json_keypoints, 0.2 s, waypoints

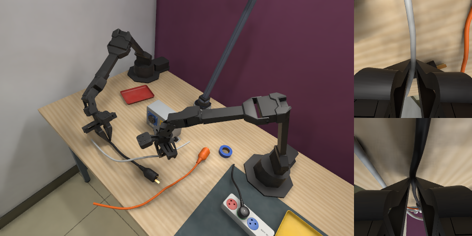R 518 -106 22, -3 57 -82, -100 -8 -1, 9. L 408 125 68, 17 -5 -98, 28 96 0, 7. Camera 729 463 778, -53 -46 -72, -74 67 12
{"right": {"points": [521.7, -173.8, 120.2, 532.1, -104.5, 21.7, 503.2, -106.7, 21.3]}, "left": {"points": [388.4, 131.4, 186.3, 412.1, 137.7, 68.1, 404.6, 112.3, 68.2]}}

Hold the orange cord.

{"right": {"points": [521.8, -173.6, 120.2, 527.6, -104.8, 21.6, 507.7, -106.3, 21.4]}, "left": {"points": [387.2, 130.9, 194.0, 410.0, 134.1, 75.8, 404.4, 115.0, 75.9]}}
